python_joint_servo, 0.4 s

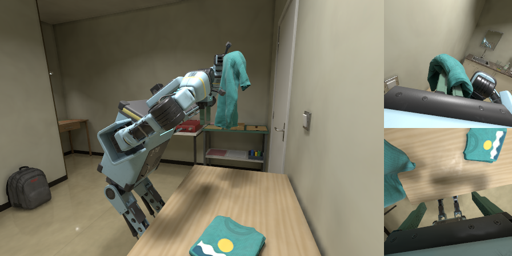R joints 144 22 -72 92 -62 115 -100, 423 -88 1203, 0 0 -100, 0 -100 0, 110. L joints 147 29 -55 73 111 -60 -1, 532 62 1496, 45 -88 -15, -89 -45 0, 6. Torso joints 389. Base. Camera 630 -933 1346, -31 93 -20, 95 31 -2
right.servo_j([2.513, 0.386, -1.249, 1.605, -1.089, 2.012, -1.743])
right.gripper.move(0.110)
left.servo_j([2.562, 0.507, -0.964, 1.271, 1.931, -1.048, -0.020])
left.gripper.move(0.006)
torso.move(0.389)
base.move(0.000, 0.000, 0.000)

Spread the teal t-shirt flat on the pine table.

left.servo_j([2.563, 0.507, -0.965, 1.276, 1.929, -1.046, -0.014])
